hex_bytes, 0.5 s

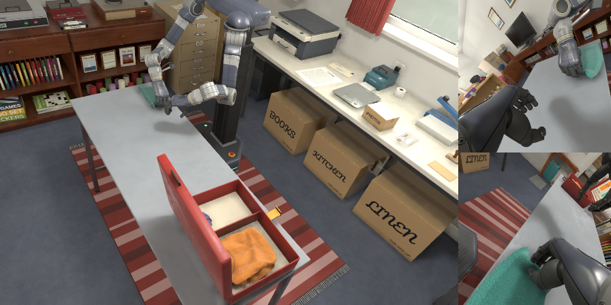R -225 1094 1515, -7 99 10, 55 13 -82, 4, tips 16 40 122, 21 58 125, 4 59 124, -13 55 122, -27 57 109. L -127 982 1293, -21 98 5, 95 21 -24, 45, tips 15 -17 124, 21 -77 125, 4 -77 125, -13 -77 122, -27 -79 109. Base. Camera 1120, 9 68 73, 99 -13 0

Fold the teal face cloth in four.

8007046FB629807804FFF800800800800800800800800800800800800800800800800800800800800800884800800800800800800800800800800800800800800800800800800
